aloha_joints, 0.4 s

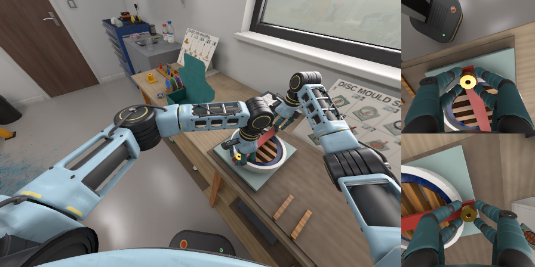R joints 65 24 -36 53 44 -106 71, 612 -299 100, 0 0 -100, 50 -86 0, 21, tips 19 -18 131, 19 18 131, -19 18 131, -19 -18 131. L joints 82 -4 -86 76 81 -93 -72, 421 -108 100, 0 0 -100, 88 47 0, 20, tips 18 18 131, 19 -18 131, -19 -18 131, -19 18 131. Torso joints 680. Base. Camera 132 8 557, 65 8 -76, 12 -99 0
[1.434, -0.075, -1.503, 1.334, 1.417, -1.615, -1.249, 0.18, 0.018, 0.018, 0.131, 0.019, -0.018, 0.131, -0.019, -0.018, 0.131, -0.019, 0.018, 0.131, 1.130, 0.423, -0.627, 0.928, 0.769, -1.843, 1.231, 0.18, 0.019, -0.018, 0.131, 0.019, 0.018, 0.131, -0.019, 0.018, 0.131, -0.019, -0.018, 0.131, 0.680, 0.000, 0.000, 0.000]

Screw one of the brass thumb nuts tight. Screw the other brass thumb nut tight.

[1.396, -0.079, -1.462, 1.330, 1.374, -1.647, -0.134, 0.18, 0.018, 0.019, 0.131, 0.019, -0.019, 0.131, -0.019, -0.019, 0.131, -0.019, 0.018, 0.131, 1.168, 0.469, -0.748, 0.931, 0.886, -1.803, 0.171, 0.18, 0.019, -0.018, 0.131, 0.019, 0.018, 0.131, -0.019, 0.018, 0.131, -0.019, -0.019, 0.131, 0.680, 0.000, 0.000, 0.000]
